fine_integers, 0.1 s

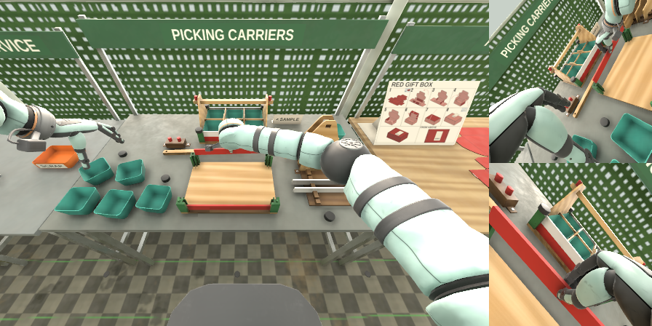R 627 53 103, 9 -1 -100, 99 8 9, 2, tips 14 33 104, 18 47 105, 4 47 105. L 442 361 272, -1 0 -100, -94 34 1, 81, tips 13 10 103, 18 -89 104, 3 -90 105. Base. Head 0 42. Camera 136 2 578, 66 0 -75, 0 -100 0
62652,5347,10280,20806,22461,810,162,1370,3291,10444,1766,4734,10545,357,4692,10471,44225,36060,27242,17988,-25686,-52,8060,1268,1035,10330,1784,-8905,10425,342,-8955,10525,0,0,0,-15,7336

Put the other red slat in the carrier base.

62646,5350,9660,20785,22488,760,0,1490,4294,10110,1718,4112,10327,371,4377,10326,44212,36072,27247,17988,-25682,-57,8060,1268,1035,10330,1784,-8905,10425,342,-8955,10524,8,11,3,-13,7336
